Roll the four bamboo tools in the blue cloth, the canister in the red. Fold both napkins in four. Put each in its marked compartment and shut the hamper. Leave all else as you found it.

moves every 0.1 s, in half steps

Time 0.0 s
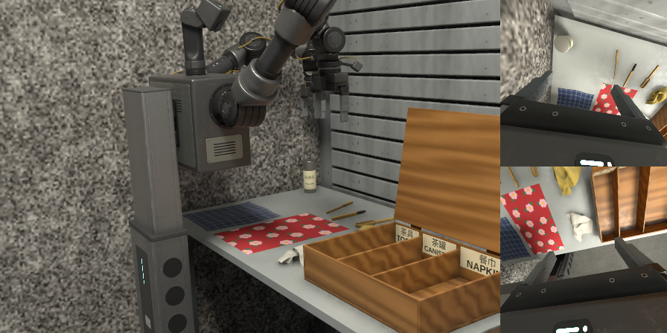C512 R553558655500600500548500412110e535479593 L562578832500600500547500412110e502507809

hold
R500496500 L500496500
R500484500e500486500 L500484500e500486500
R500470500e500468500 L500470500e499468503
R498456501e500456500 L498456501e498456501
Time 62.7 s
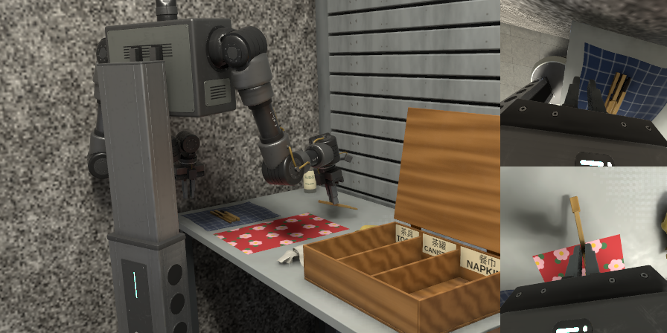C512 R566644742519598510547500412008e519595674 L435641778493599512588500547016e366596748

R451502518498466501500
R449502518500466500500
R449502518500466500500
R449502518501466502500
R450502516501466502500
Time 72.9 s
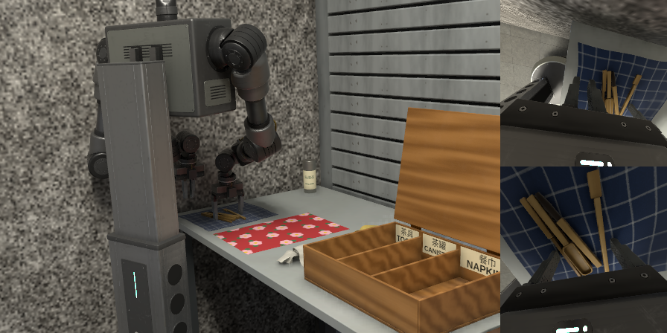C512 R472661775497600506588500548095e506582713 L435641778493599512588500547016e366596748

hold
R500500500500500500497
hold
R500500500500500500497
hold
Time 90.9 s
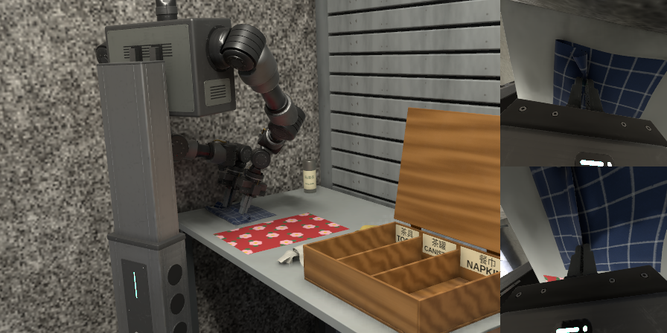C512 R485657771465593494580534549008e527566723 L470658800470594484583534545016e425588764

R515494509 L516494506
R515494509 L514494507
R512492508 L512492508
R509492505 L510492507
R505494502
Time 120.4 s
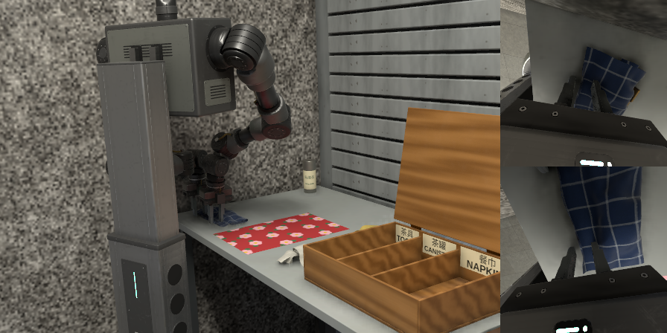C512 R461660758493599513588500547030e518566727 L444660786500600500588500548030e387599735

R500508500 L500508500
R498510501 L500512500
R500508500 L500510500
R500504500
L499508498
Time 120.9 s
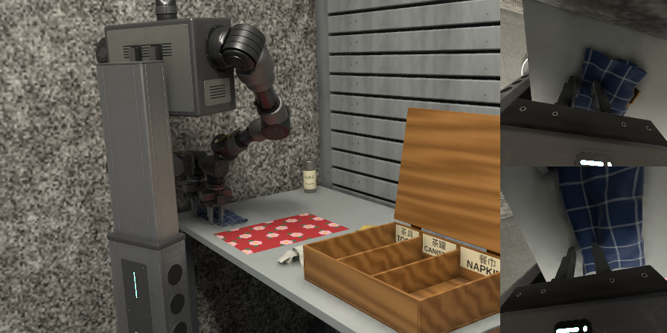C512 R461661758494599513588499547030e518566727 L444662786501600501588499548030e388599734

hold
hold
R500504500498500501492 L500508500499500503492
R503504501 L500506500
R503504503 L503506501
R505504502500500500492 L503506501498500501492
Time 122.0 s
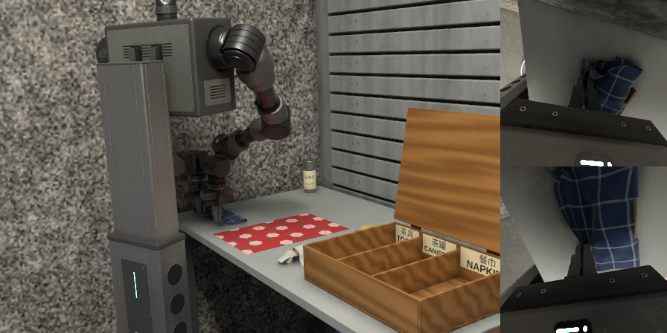C512 R462661759494599512588500547002e518566727 L445661787501600500588499548006e389599735

R505504502 L503506501
R506504504 L501506502
R508504503500500500497 L503506503
L503506503500500500497
hold
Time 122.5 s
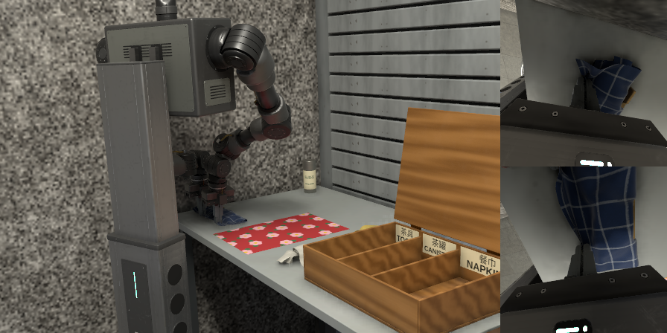C512 R463661759494599512588500547002e518566727 L446661788500600501588500548002e389599736

hold
R504494500 L503494501
R507480501 L506482504
R508464503 L510466509
R511456504 L513458510
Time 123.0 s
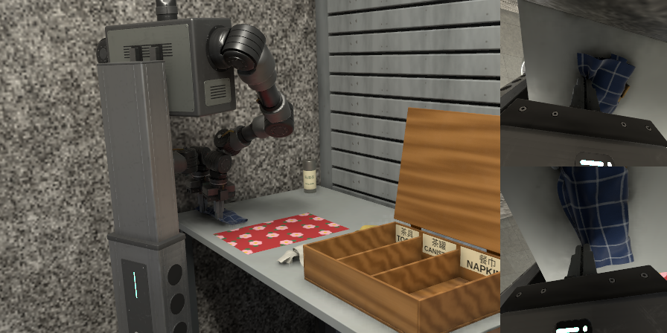C512 R464658760494599512588500547002e521565728 L447658788500600501588500548002e389600738

R516454506 L515452509
R519456509 L517454510
R525458513 L525458513
R529462516 L530462517
R531464517e529470511 L532464518
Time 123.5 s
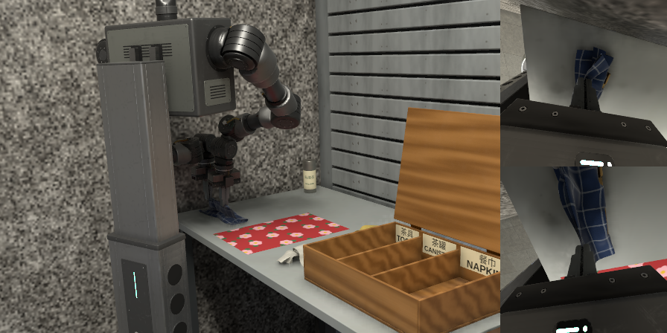C512 R470645763494599512588500547002e527559730 L454646792500600501588500548002e392599746

R533466516e528470509 L532466518
R537472519e528472505 L535470519
R539478520 L538476520
R543482522 L542482521
R543486522 L545486522
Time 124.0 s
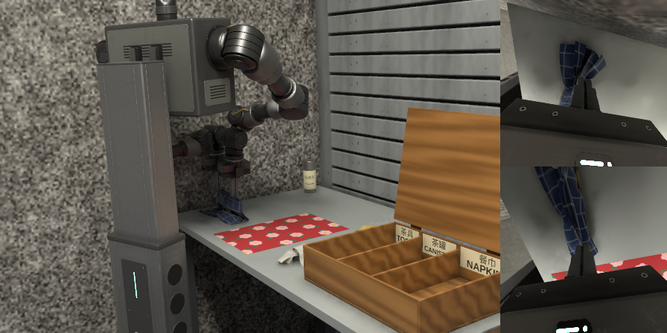C512 R479639768494599512588500547002e534552731 L462640796500600500588500548002e400597753

R546492524499500503500 L544490524498500501500
R543498522 L544496524
R543506522499498503500 L543504522499500503500
R543512522498498505500 L541510523498500505500
R542514521496500506500 L541514523496500506500
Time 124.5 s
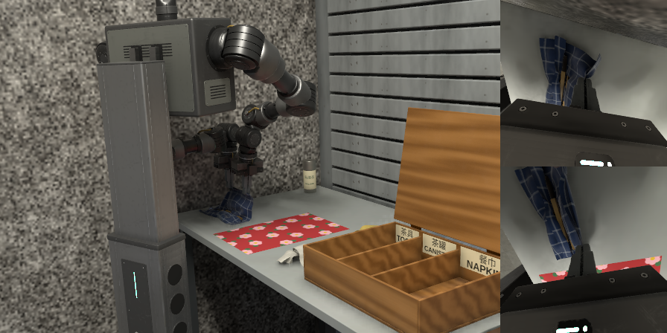C512 R491640774490599510588504548002e540549729 L475640803497600498588504548002e413594759

R540516521496500506500 L541516523498500505500
R538520520496498506500 L538522520498500505500
R534528518496498506500 L532528518499500507500
R531534515498500505500 L530532517496500506500
R526538515499500507500 L527536516496500506500
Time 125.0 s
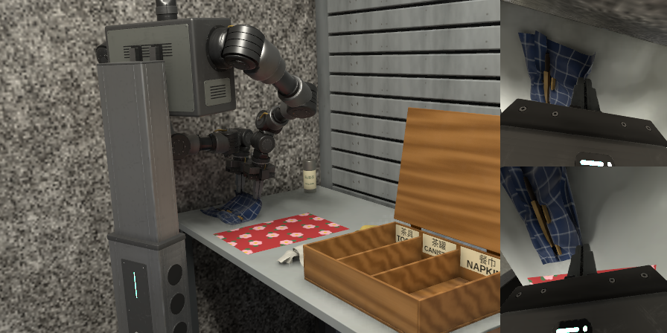C512 R499646779485599507587510548002e540550728 L483646808491599495587510548002e427587764

R525538513497498508500 L526538515498500505500
R525540511496498506500 L525538513499500507500
R519538509495500504500 L518536512498500505500
R514536507497500503500 L512534508497500503500
R508528503499500503500 L507528506499500503500
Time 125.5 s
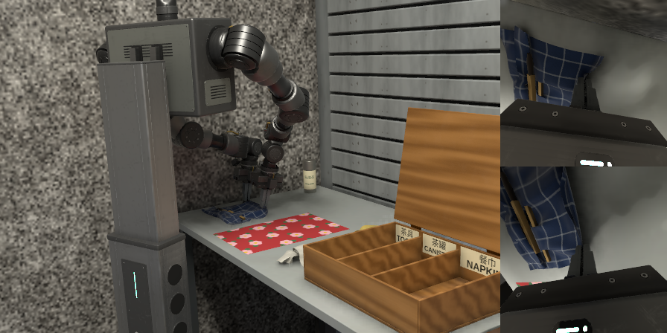C512 R505655782479598504586516549002e534554730 L489656811486599492586516547002e439579769

R505520502499500503500 L506518504
L503508501501500502500
hold
L500500500
hold
hold
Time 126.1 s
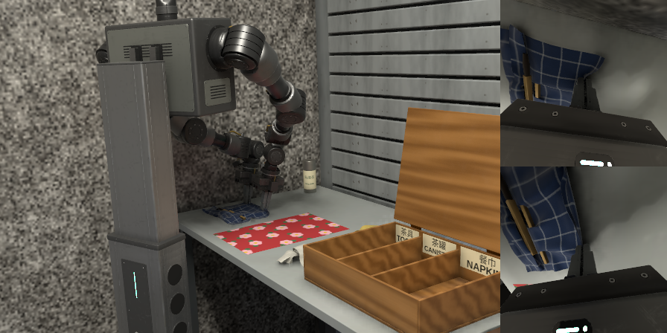C512 R506658782478598504586517549002e531555730 L490659811485598492586517547002e442576771

R505506502 L504504505
R509510505 L509508505
L509506505
R503502501
R502500499
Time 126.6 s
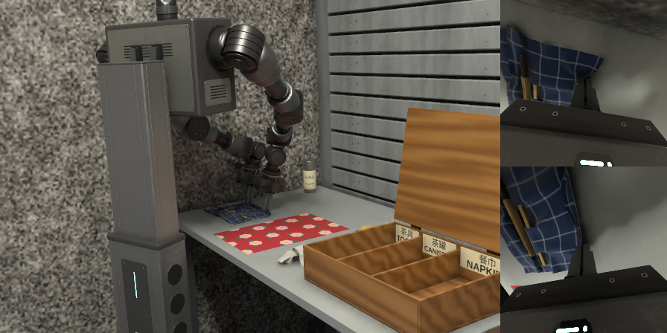C512 R507659783478597504586517549002e529555731 L491660812484598492586518547002e445573773

hold
hold
R505498502500500500528 L506500504500500500528
R511498506 L512498508
R517498508 L515496509
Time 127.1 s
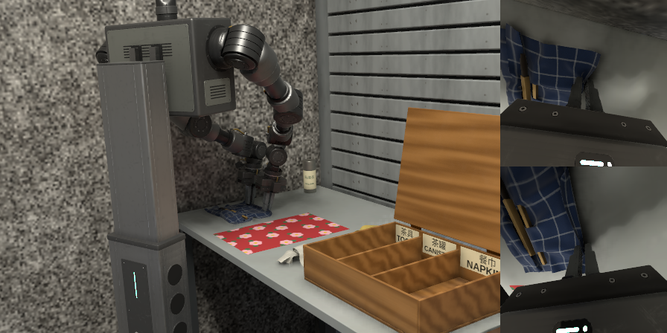C512 R509659784478598504586517549014e529555731 L492659813485598492586517547016e446571774

R517496508 L514496507
R513490510 L514492507
R512488508 L514488507
L511492504
hold
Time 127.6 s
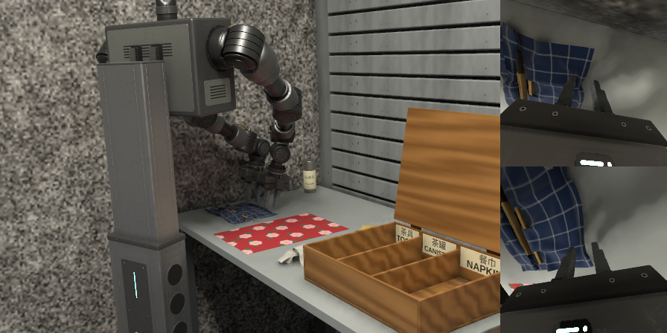C512 R512657785478597504586517549030e528554733 L495658814484598492586517547030e452563779

R500500500
hold
hold
R502490495501500497500 L500492500501500497500
R501478488503500492500 L502480495504500494500e460570459
R501464482506502489500e570480475 L501470487505500491500e441582452
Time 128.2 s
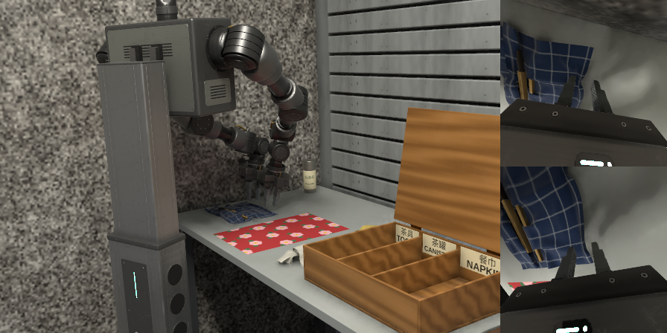C512 R512655784482598505586514549030e533553731 L496655814487599493587514548030e448569775

R492458477508502488500 L496464482506500489500
R475466474507502490500 L485468481505500491500
R458480475504500494500 L473476479503500492500
R451486474502500495500 L465484481504500494500
R451488474 L462488480504500494500
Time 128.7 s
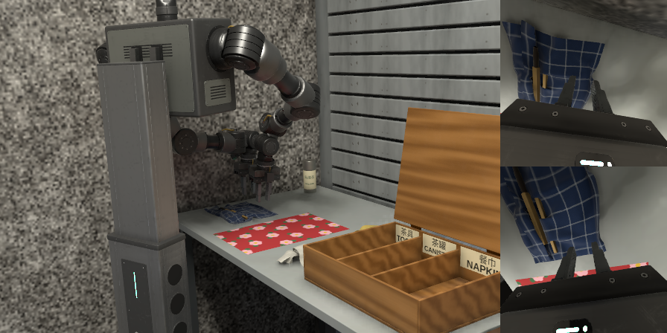C512 R505648778489599510587505548030e543551726 L492649810495600497588506548030e433584765

R451488474503502497500 L462488480502500495500
R453490473502502495500 L462486480502502495500
R456490476 L466488482503500497500
R461490480501500497500 L470490483503500497500
R469492485501500497500 L477494488
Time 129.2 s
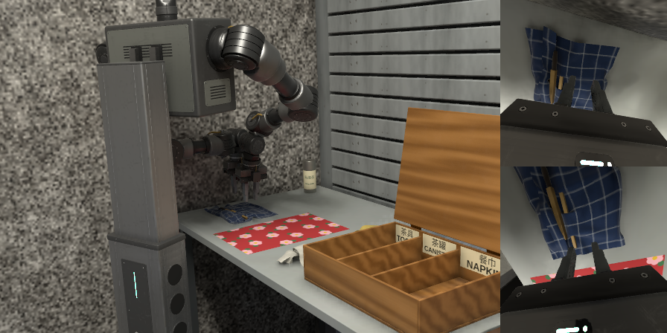C512 R493645772492599512588501547030e541553726 L483645805499600500588501548030e421591759

R480496489501500497500 L485496491
R491498495 L494498496500500500500
L497500499
hold
hold
hold
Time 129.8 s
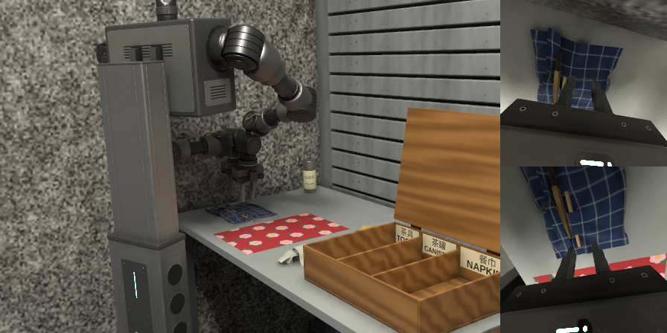C512 R491645770493599512588500547030e540553727 L481645804500600500588500548030e419592758

R497508497500500500488 L497508503
R493518494497500499500 L495518509
R490530491495500498500 L492528512
R487536490495500498500e471512509 L491534515
R488542492497500497500 L489538516
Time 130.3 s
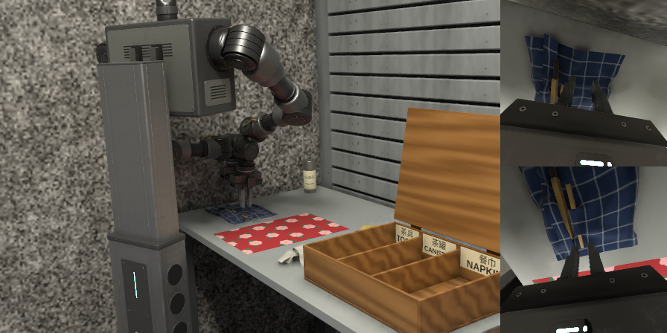C512 R489651769495599509588500547018e536556727 L479651806499600500588501548030e419592758

R490540493497500497500 L493538514
R493538494 L497536508
R497532499 L499532503
R500526500 L500526500
R502516499 L500516500
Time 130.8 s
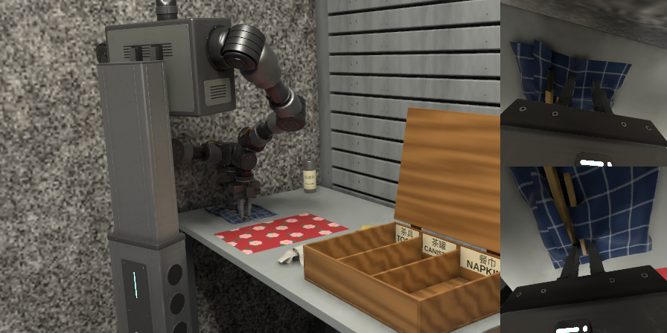C512 R487660768496600508588500547018e530560727 L478660808499600500588500548030e421591758

R500508500 L500508500
hold
hold
hold
L497502499
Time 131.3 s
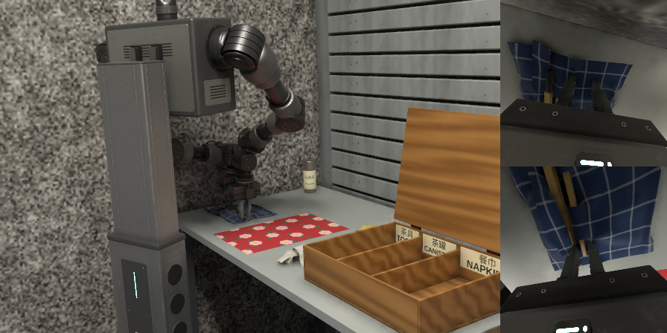C512 R487660768496600508588500547018e530561727 L478660808500600500588500548030e422591758

L497506499499500498500
L500510500
L502510499
L503506501
L500506500
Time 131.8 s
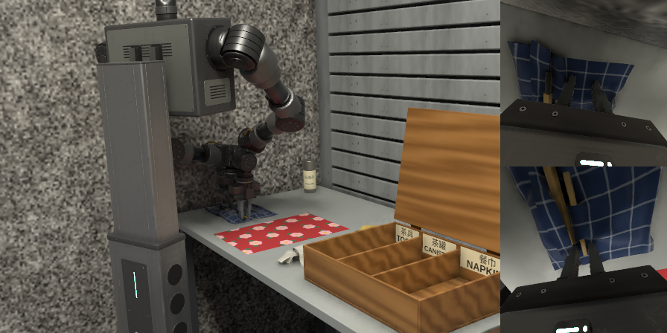C512 R487660768496600508588500547018e530561727 L478662808500600500588500548030e422591758

hold
hold
R500500500500500500491
R500500500500500500491 L500504500
R500500500500500500491
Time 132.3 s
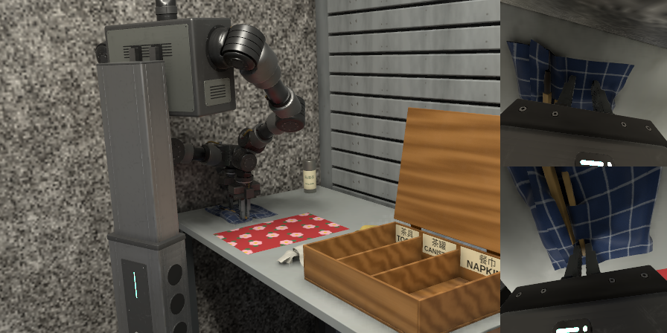C512 R487660768496600508588500547009e530561727 L478662808500600500588500548030e422591758

R500500500500500500491
hold
hold
hold
hold
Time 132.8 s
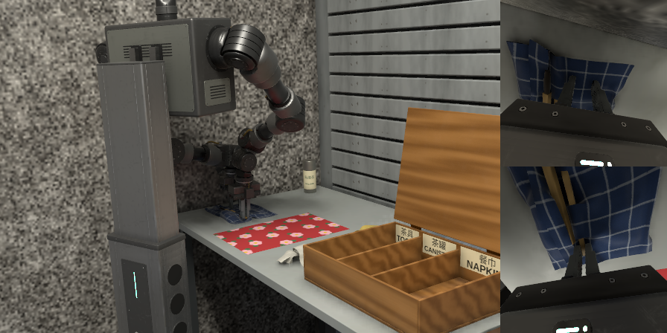C512 R487660768496600508588500547008e530561727 L478662808500600500588500548030e422591758

hold
R504500498
R506500493
R507500490
R504500489
R504498489
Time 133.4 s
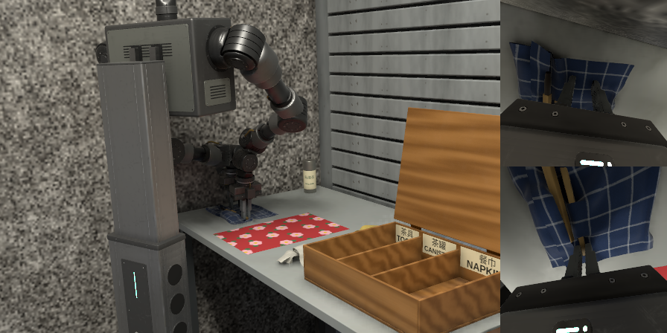C512 R488660767496600508588500547008e532561725 L478662808500600500588500548030e422591758

R506498489
R507500490
R507500490
R506500489
R506498489
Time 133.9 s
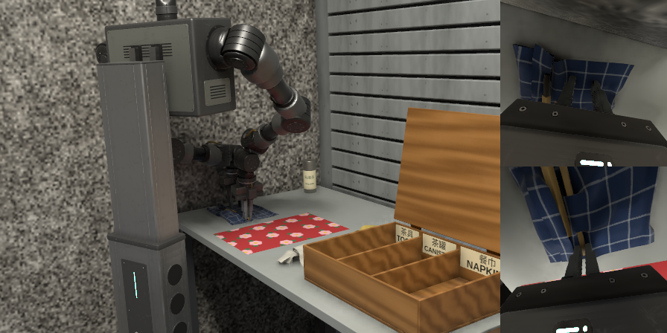C512 R490660764496600508588500547008e535561724 L478662808500600500588500548030e422591757

R506500489
R507500490
R507500490
R506500489
R506500489
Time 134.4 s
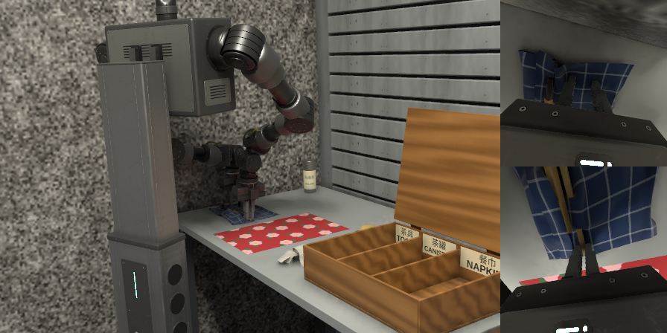C512 R491660761496600508588500547008e537561722 L478662808500600500588500548030e422591757

R506500489
R507500490
R507500490
R504500489
R503500492
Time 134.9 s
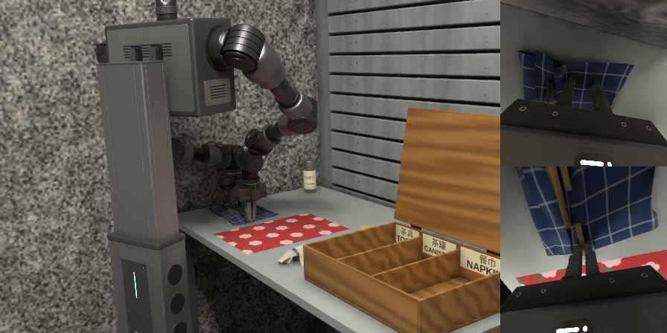C512 R493660758496600508588500547008e540562720 L478662808500600500588500548030e422591757

hold
R502500499
hold
hold
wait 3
R506500504
